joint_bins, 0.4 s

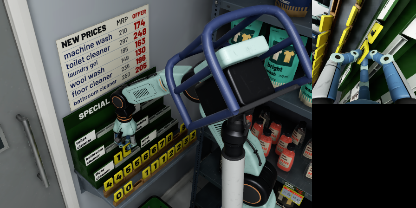R joints -11 21 97 -1 52 12, 480 102 977, 0 2 -100, 100 -1 0, 2, tips 0 -12 147, 6 4 146, -5 4 146. Torso joints 257. Base. Camera -254 697 1954, 54 -56 -63, -73 -69 0

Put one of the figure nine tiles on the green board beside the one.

127 132 131 125 121 129 1 128 127 128 129 129 129 126 129 129 128 128 128 128
